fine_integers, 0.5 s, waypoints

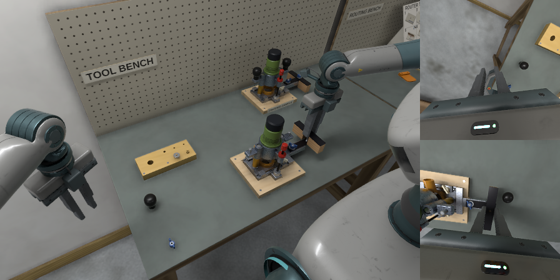R 476 -344 94, 0 0 -100, -1 -100 0, 25. L 487 405 171, 0 0 -100, 49 -87 0, 26. Base. Camera 38 309 761, 61 -34 -71, -49 -87 0
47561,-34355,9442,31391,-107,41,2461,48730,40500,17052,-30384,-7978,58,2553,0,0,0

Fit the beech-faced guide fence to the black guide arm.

47512,-34305,8193,31389,-101,40,77,48709,40494,17067,-30395,-7980,58,2553,5,-12,-3
